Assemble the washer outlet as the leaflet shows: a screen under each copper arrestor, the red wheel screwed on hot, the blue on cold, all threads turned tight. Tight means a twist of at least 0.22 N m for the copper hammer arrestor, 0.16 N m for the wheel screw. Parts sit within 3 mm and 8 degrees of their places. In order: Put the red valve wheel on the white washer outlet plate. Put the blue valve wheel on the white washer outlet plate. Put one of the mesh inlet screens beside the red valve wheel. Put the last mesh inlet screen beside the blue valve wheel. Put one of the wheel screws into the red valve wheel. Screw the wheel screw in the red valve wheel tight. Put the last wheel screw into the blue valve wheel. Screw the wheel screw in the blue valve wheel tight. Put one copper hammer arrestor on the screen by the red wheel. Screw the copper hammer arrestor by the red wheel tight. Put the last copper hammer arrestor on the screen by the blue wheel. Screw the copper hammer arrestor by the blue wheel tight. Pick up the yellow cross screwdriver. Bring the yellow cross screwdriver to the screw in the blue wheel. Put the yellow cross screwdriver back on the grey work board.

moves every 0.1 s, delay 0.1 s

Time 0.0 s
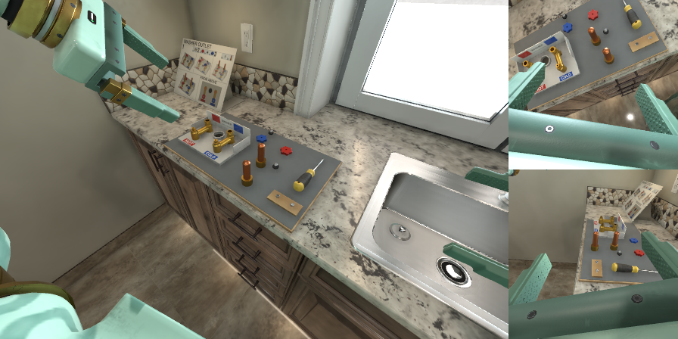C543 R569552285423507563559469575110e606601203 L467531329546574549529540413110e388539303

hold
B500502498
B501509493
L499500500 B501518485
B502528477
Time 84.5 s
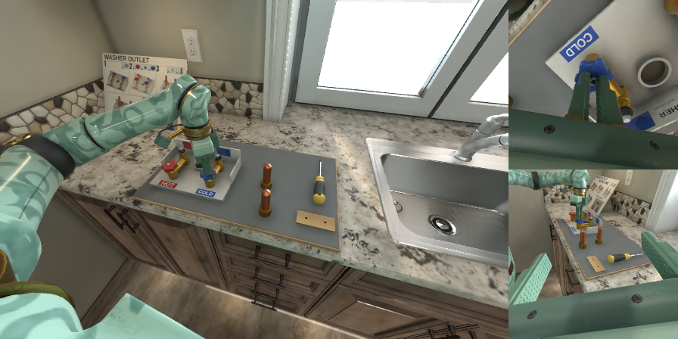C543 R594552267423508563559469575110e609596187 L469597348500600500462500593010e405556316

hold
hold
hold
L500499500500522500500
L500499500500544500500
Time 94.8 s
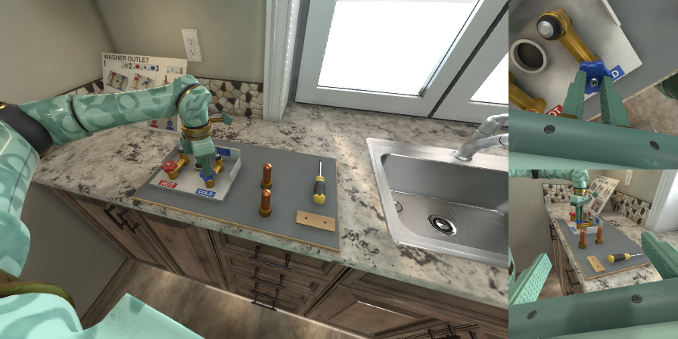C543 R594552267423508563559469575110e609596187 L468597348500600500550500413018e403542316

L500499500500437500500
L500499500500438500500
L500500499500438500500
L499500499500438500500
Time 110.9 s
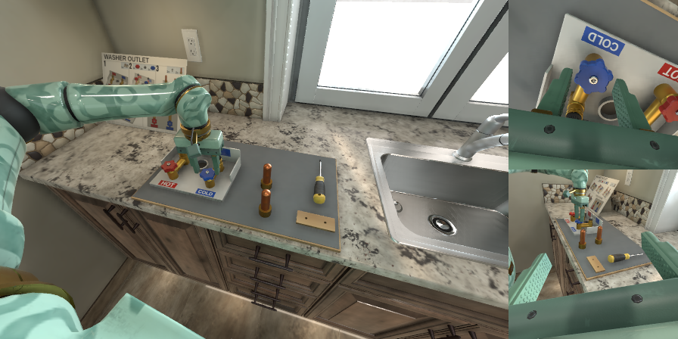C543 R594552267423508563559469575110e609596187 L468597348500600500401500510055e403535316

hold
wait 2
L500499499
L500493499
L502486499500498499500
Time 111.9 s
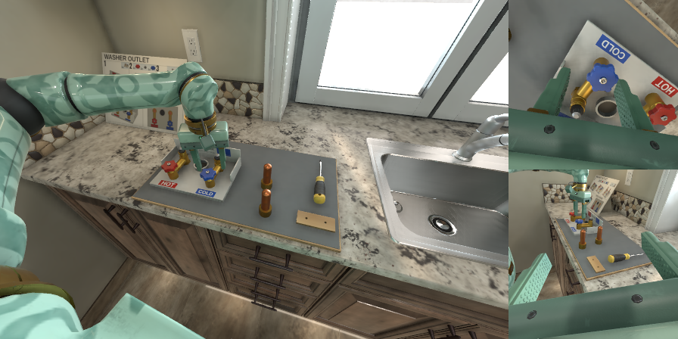C543 R594552267423508563559469575110e609596187 L474590344500600501401500484054e406533318

L531493482499454499500
L529494483499453499500
L528494484500453500500
L527495484500454500500
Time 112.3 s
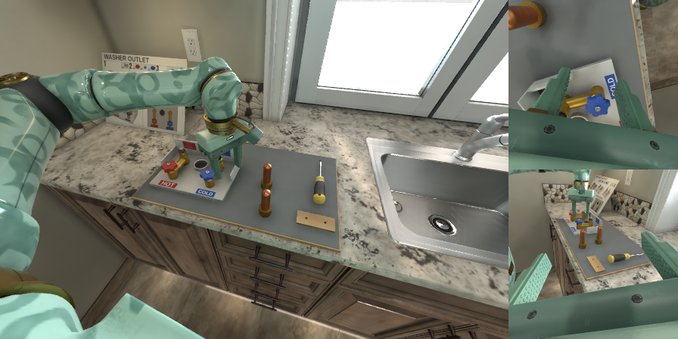C543 R594552267423508563559469575110e609596187 L487587337500600500432500427054e415533322

L527496483500454499500
L528496483500453499500
L531496482500453499500
L532498481499455499500
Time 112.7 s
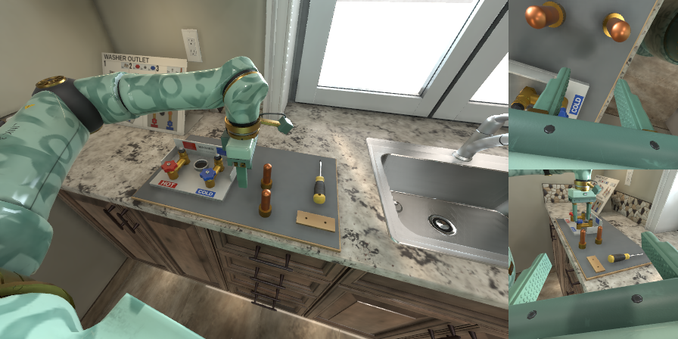C543 R594552267423508563559469575110e609596187 L499585330500600500492500400054e425536326

L530503482499462499500
L524507486500471500500
L514505492500484500500
L505501497500494500500
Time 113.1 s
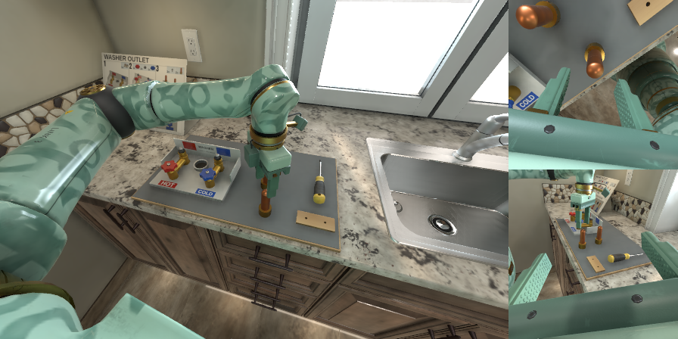C543 R594552267423508563559469575110e609596187 L510587324500600500540500408054e437540329

hold
L499500500
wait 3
L499500500
hold
hold
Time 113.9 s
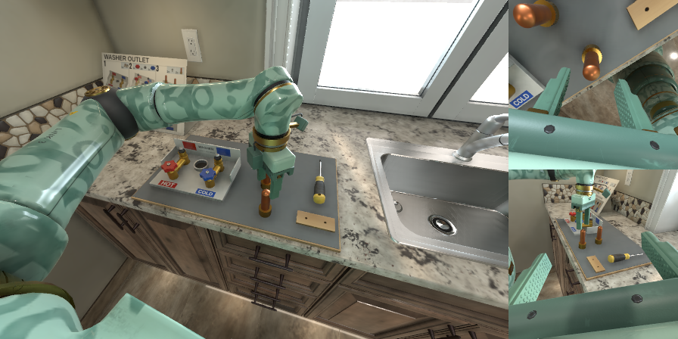C543 R594552267423508563559469575110e609596187 L510587324500600500542500409054e439541329

hold
L498510500
L498521501
L498531501
L499535500
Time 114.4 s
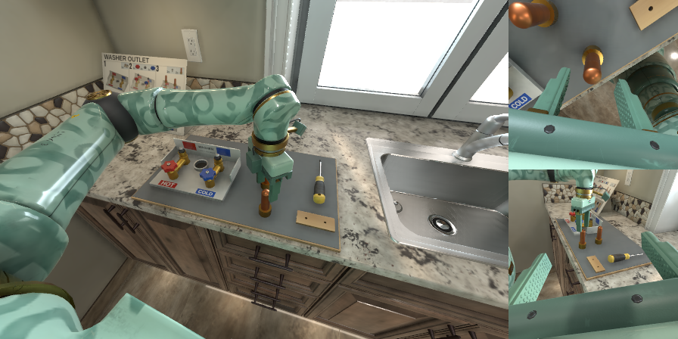C543 R594552267423508563559469575110e609596187 L510591324500600500542500409054e438543329

L499536500
L499532500
L499526500
L499519500
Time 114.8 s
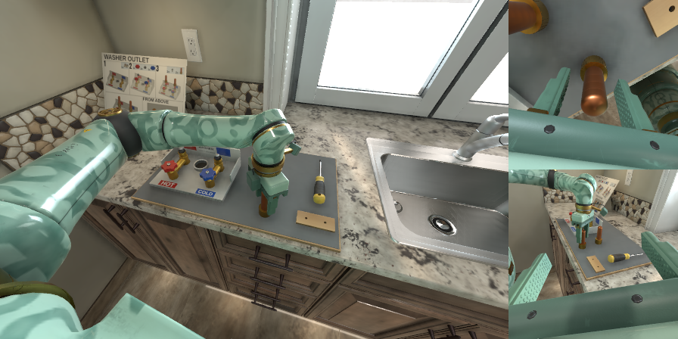C543 R594552267423508563559469575110e609596187 L509605324500600500542500409054e437551328

L500510500
hold
hold
hold
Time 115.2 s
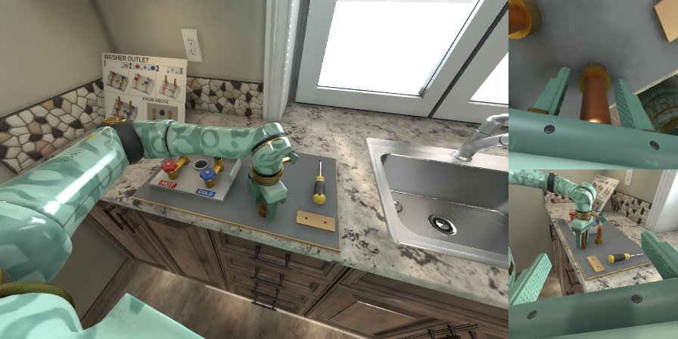C543 R594552267423508563559469575110e609596187 L509611324500600500542500409054e437554327

L500499499500500499460
L500499499500500500460
L499499500500500500460
L500499500500500500490
L500499500500500500490
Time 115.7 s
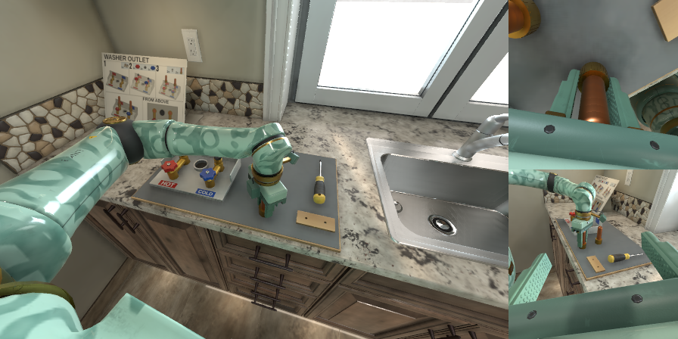C543 R594552267423508563559469575110e609596187 L509610324500600500542500409033e437554327

L500500499500500500490
L500496500
L499489500
L497479501500494500500
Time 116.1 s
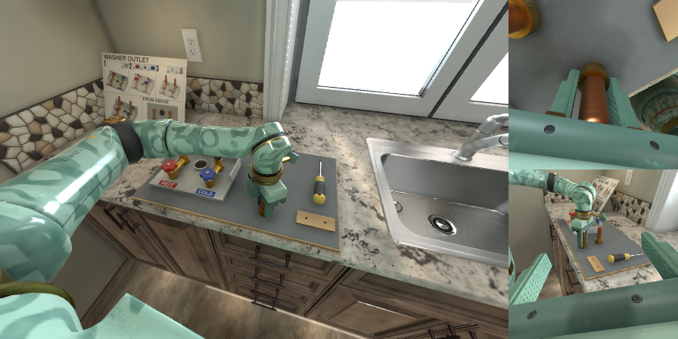C543 R594552267423508563559469575110e609596187 L510610324500600500542500409033e437554327

L493470504500485500500
L485467510500473500500
L475471518500463500500
L468478522499456500500
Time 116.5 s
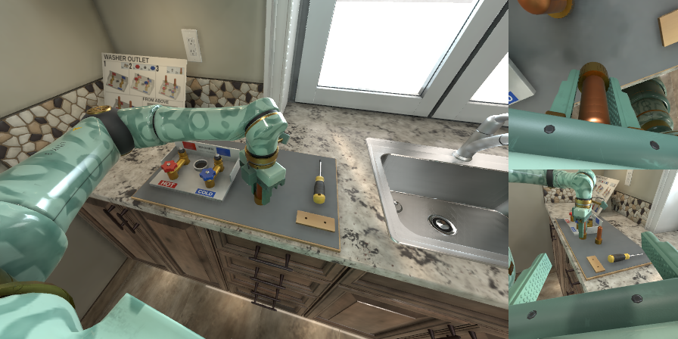C543 R594552267423508563559469575110e609596187 L505598327500600500565500424033e434549328

L467485523499455500500e473502493
L469489522500455500500
L471492521500455501500
L471493521500455501500
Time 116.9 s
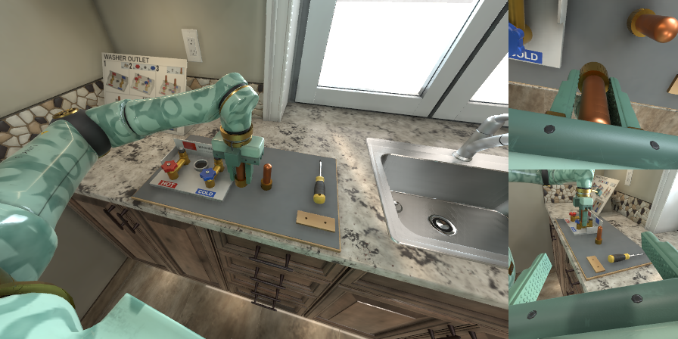C543 R594552267423508563559469575110e609596187 L492592337501600500598499479033e423549325

L472495520500455500500
L472495520500455500500
L473494519500455500500
L473494519500455500500
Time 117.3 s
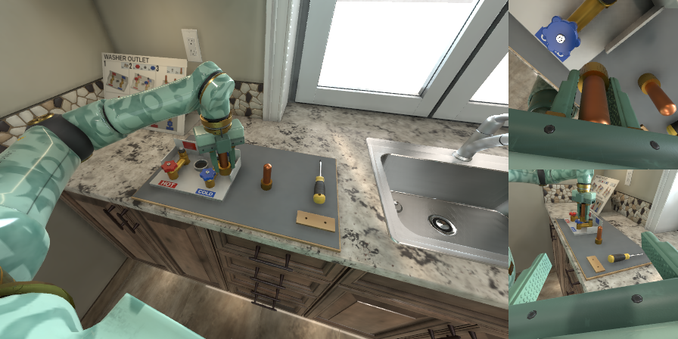C543 R594552267423508563559469575110e609596187 L481590345501600500590499543033e415550322

L473494519500455501500
L473494519499455501500
L473494520500455500500e488496494
L472493520500455500500e488495494
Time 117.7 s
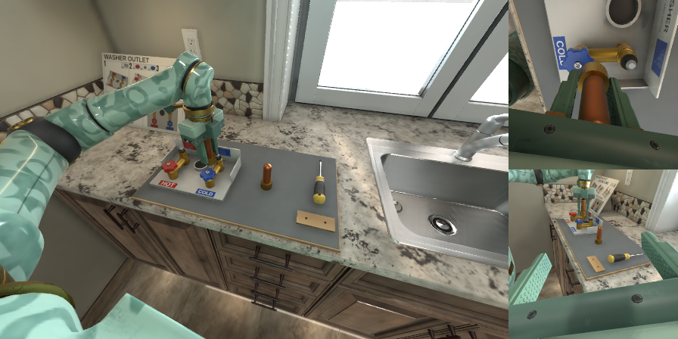C543 R594552267423508563559469575110e609596187 L470588353500600499546500589033e409550319

L471493520500455500500e490493495
L470494521500455500500e491494495
L469494523500455500500e492492496
L466495524500455500500e493495496
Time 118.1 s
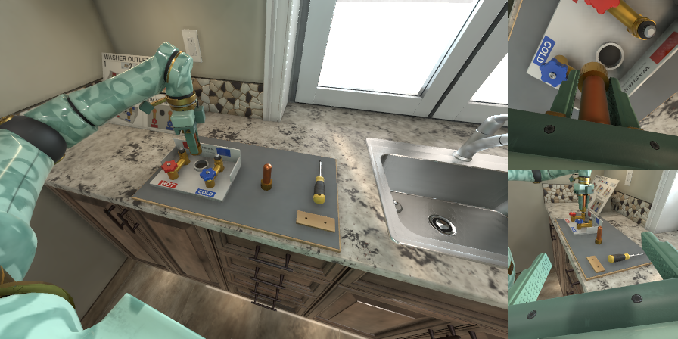C543 R594552267423508563559469575110e609596187 L458585363501600500482500598033e405548317

L464498526500457500500e495498497
L468506522500463500500
L476514516500472501500
L486515509501483501500
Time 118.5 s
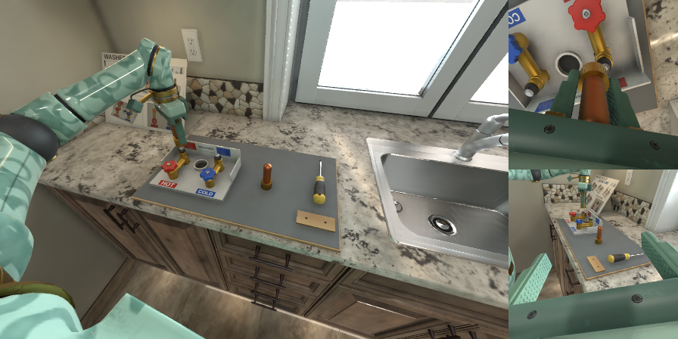C543 R594551267423508563559469575110e609596187 L444586372501600499431501573033e403547315

hold
L499501500
L500499500500500500500
hold
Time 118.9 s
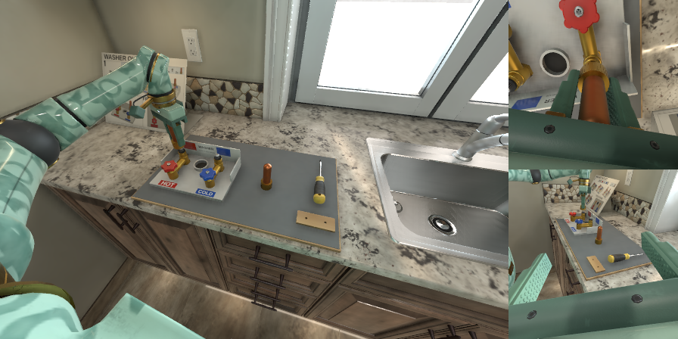C543 R594551267423508563559469575110e609596187 L442589374500600501424500565033e402549315

hold
L501500499
L502501500
L502503501
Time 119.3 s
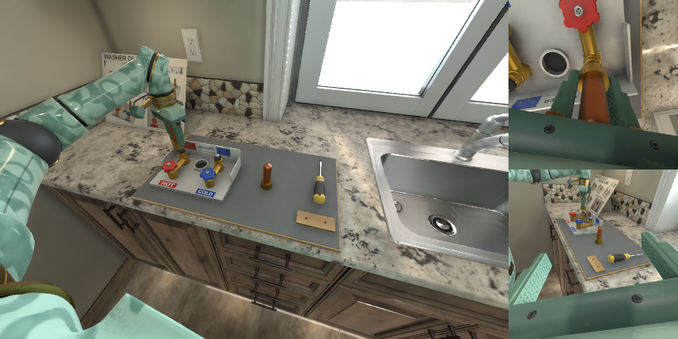C543 R594551267423508563559469575110e609596187 L442589374500600500424500565033e403549315

L501504501
L500505500
L500504499500500501500
L500504499
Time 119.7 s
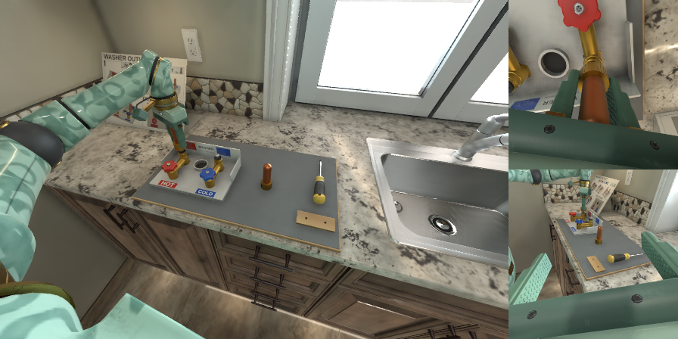C543 R594551267423508563559469575110e609596187 L442592375500600500424500565033e403550315

L500505500
L500505500
L500505499
L500504499
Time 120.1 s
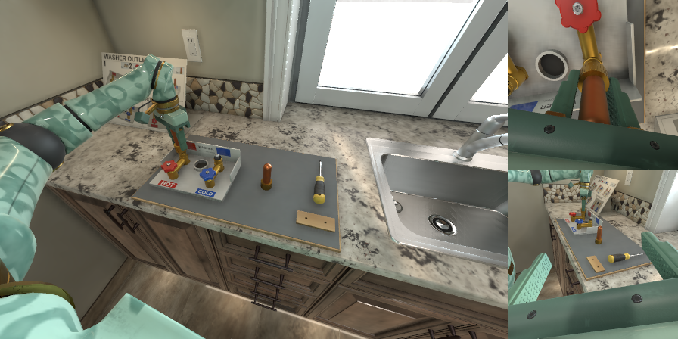C543 R594551267423508563559469575110e609596187 L443594375499600500424500565033e403551315

L500504500
L500503500
L500502500
hold
hold
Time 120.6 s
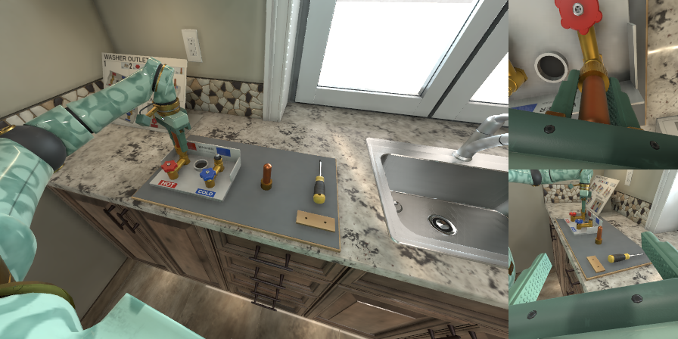C543 R594552267423508563559469575110e609596187 L443595375500600500424500565033e403551315

L500500500
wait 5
L500500500500523500500
L500500500500547500500
L500500500500558500500
L500499500500558500500
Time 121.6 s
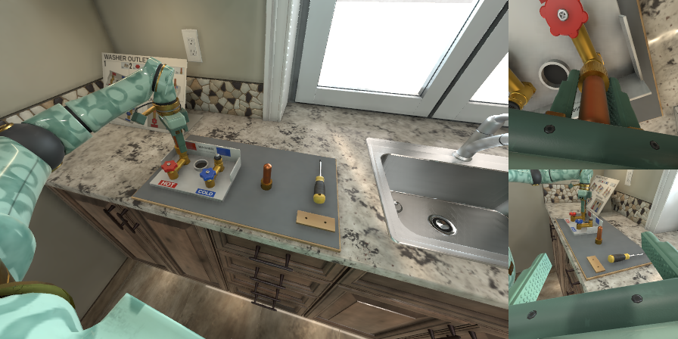C543 R594551267423508563559469575110e609596187 L443595375500600500448500586033e403550315

L500499500500558500500
L500499500500558500500
L500499500500559500500
L500499500500559501500
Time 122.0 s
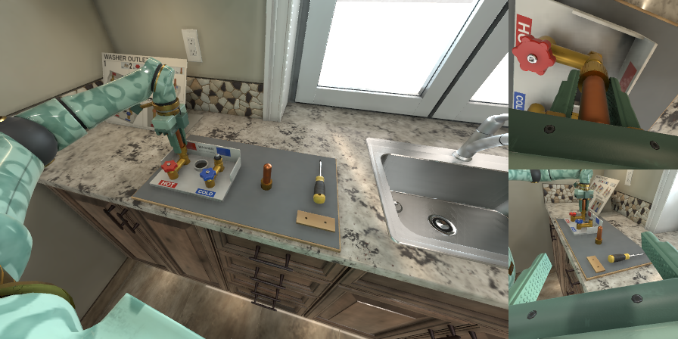C543 R594551267423508563559469575110e609596187 L443595374500600500528500596033e402547315

L500499500500558501500
L499499500500558500500
L499499500500559500500
L499499500500558500500
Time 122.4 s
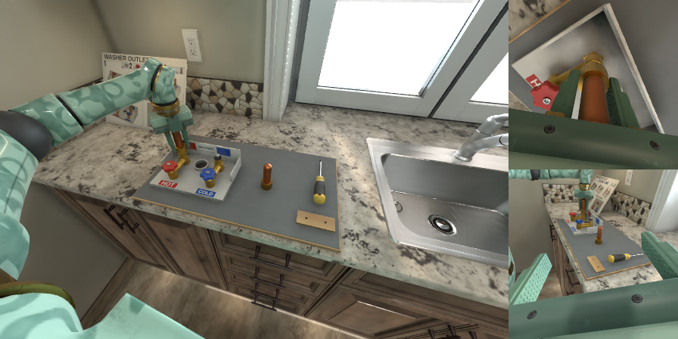C543 R594551267423508563559469575110e609596187 L443595374500600500591500543033e402544315

L500499501500558500500
L500499501500558500500
L500499501500558500500
L500499501500558500500
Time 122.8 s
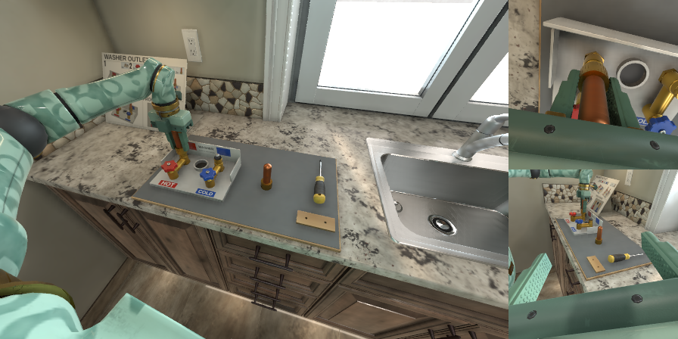C543 R594551267423508563559469575110e609596187 L442596374500600499592500462033e401542315

L500499501500558500500
L500499501500559500500
L500499501500558500500
L500499501500558500500
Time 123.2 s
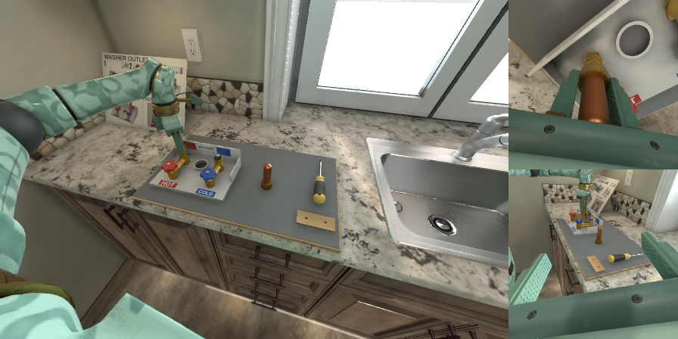C543 R594551267423508563559469575110e609596187 L442596374500600499533500406033e401540315

L500499501500559500500
L500499501500559500500
L500499501500559500500
L500499501500554500500
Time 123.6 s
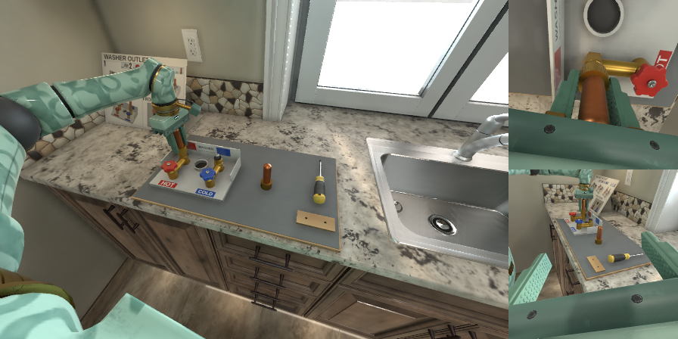C543 R594551267423508563559469575110e609596187 L442596374500600500452500412033e401538315

L500499501500535500500
L500499501500514500500
hold
hold
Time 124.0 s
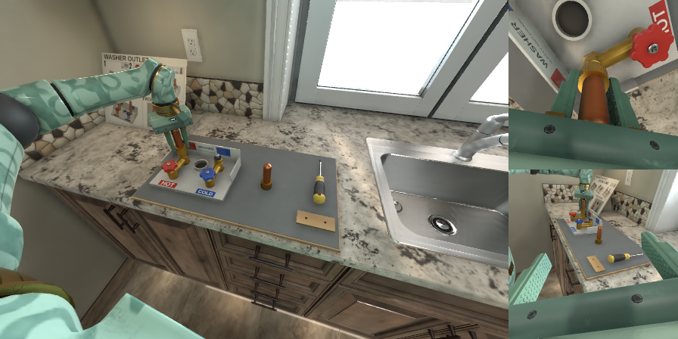C543 R594551267423508563559469575110e609596187 L442596374500600499415500448033e402537315

L500499500500500500500
hold
hold
hold
L500499500500500500500
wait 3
L500499500500496500511
L500499500500474500500
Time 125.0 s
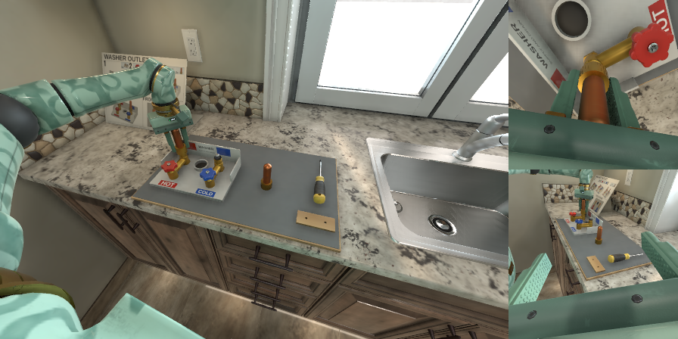C543 R594551267423508563559469575110e609596187 L442596374500600499415500448033e402537315

L500499500500451500500
L500500500500440500500
L500500500500438500500
L500500500501437500500
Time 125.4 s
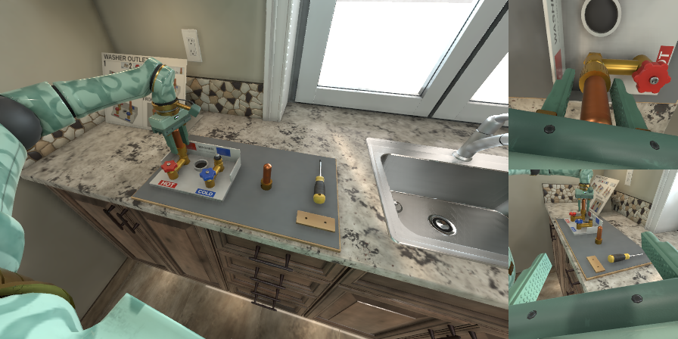C543 R594551267423508563559469575110e609596187 L442596375500600499466499406044e402538315

L500499499501437500500
L499499499500437500500
L499500499500437499500
L500500500500437499500
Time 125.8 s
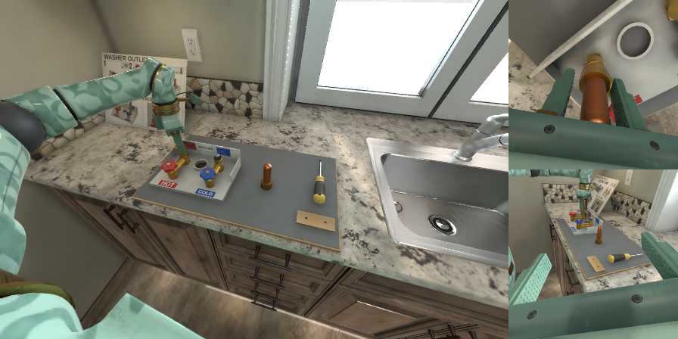C543 R594551267423508563559469575110e609596187 L442596375500600500552500415044e402540315

L500500499500437500500
L500500499500438500500
L500500499500438500500
L500500500500437500500
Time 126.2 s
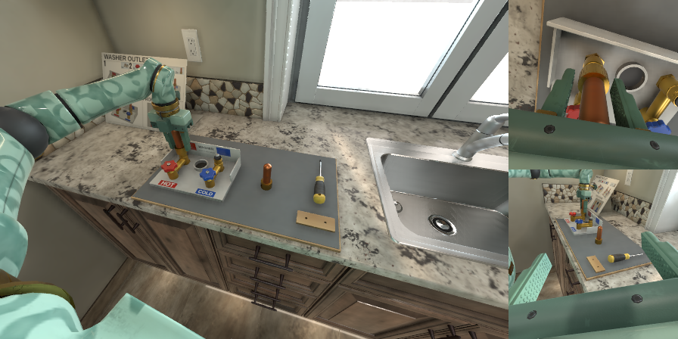C543 R594552267423508563559469575110e609596187 L442596374500600500599500488044e401543315

L500499500500437499500
L500500499500437500500
L500500499500437500500
L501500500500438500500
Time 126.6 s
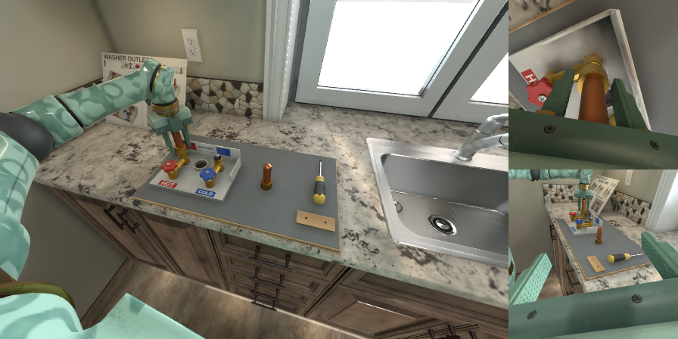C543 R594551267423508563559469575110e609596187 L442596374500600500571500571044e402545315

L500500500500438499500
L500500499500437499500
L500499499500438500500
L500499499499437500500
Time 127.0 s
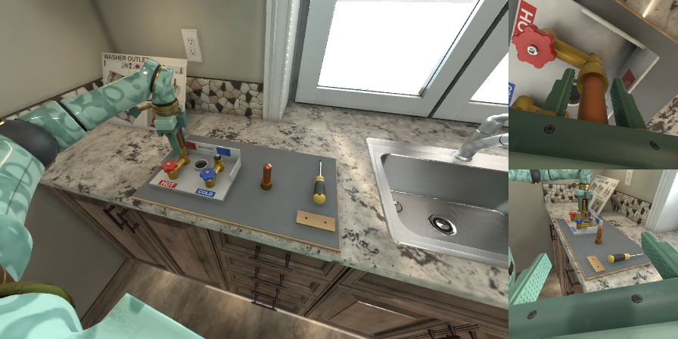C543 R594551267423508563559469575110e609596187 L442596374501600500489500599044e402549314

L500500499499442499500
L500500500500463500500
L500500500500485500500
hold
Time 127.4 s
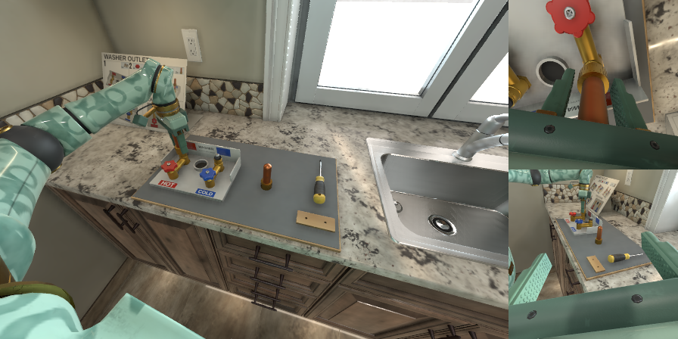C543 R594551267423508563559469575110e609596187 L443596374500600500430500571044e403551315

hold
L499499499500525500460
L499499499501550500460
L500499500501563500466
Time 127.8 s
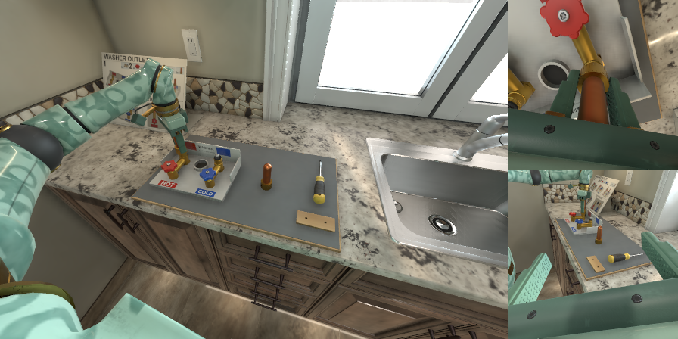C543 R594551267423508563559469575110e609596187 L442596374501600500447500585033e403551315

L500499500501563501500
L500499500501562501500
L500499500501563501500
L500499500501563501500
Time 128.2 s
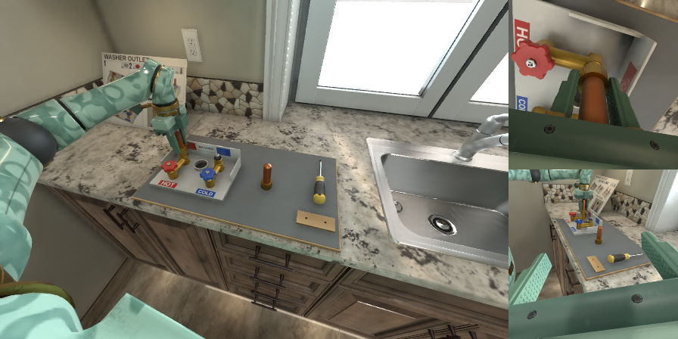C543 R594551267423508563559469575110e609596187 L442596374501600500534500594033e402548315

L500499500501562501500
L500499500501563500500
L500499500501563500500
L500498500501563500500
